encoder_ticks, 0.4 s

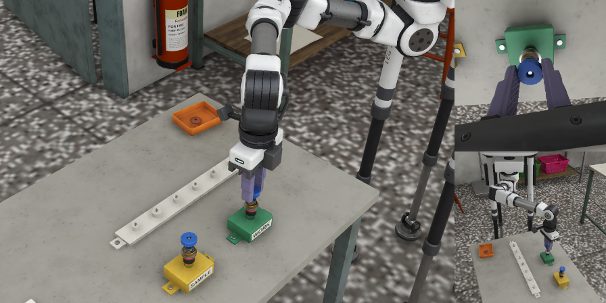R joints 14 108 -96 74 -71 89 120, 799 242 99, 1 0 -100, -88 -48 -1, 27. Torso joints 522. Base. Camera 1287 1010 909, -38 -68 -62, -89 46 4
2207,3282,956,2885,1242,3065,3414,27,522,0,0,2048

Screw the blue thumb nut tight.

2204,3313,913,2887,1283,3033,3884,42,522,0,0,2048
